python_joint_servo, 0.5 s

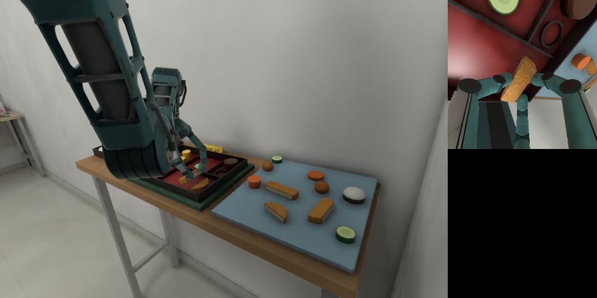R joints -39 10 104 11 -105 131, 353 178 55, 2 -44 -90, 2 -90 44, 33, tips 0 -26 153, 21 12 152, -21 12 152. Torso joints 778. Base. Camera -25 -260 345, 71 60 -38, 61 -78 -9
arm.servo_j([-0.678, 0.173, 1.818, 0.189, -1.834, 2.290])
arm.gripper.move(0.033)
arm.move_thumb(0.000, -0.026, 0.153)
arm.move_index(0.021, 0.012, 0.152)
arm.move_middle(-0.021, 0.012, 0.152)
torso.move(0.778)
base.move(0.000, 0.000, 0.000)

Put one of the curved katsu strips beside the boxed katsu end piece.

arm.servo_j([-0.673, 0.155, 1.761, 0.191, -1.755, 2.272])
arm.gripper.move(0.018)
arm.move_thumb(0.000, -0.021, 0.151)
arm.move_index(0.019, 0.008, 0.151)
arm.move_middle(-0.020, 0.008, 0.151)
